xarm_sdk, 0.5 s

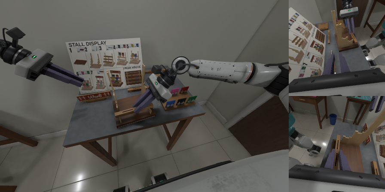R 421 -50 876, -6 70 -71, 100 9 0, 17. L 559 179 972, -1 -70 -71, -100 1 0, 19. Base. Head -14 46. Camera 148 -20 1242, 67 -17 -72, -25 -97 0
right.set_servo_cartesian([421.2, -50.2, 876.5, -179.9, -44.8, 94.9])
right.set_gripper_position(115)
left.set_servo_cartesian([558.5, 179.3, 972.2, 179.7, -44.8, -90.5])
left.set_gripper_position(129)
base.move(0.0, 0.0, 0.0)
head.move(-14.2, 46.1)

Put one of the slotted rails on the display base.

right.set_servo_cartesian([421.4, -51.9, 869.9, -179.9, -44.7, 94.9])
right.set_gripper_position(0)
left.set_servo_cartesian([558.6, 179.5, 972.1, 179.7, -44.8, -90.4])
head.move(-14.3, 46.1)
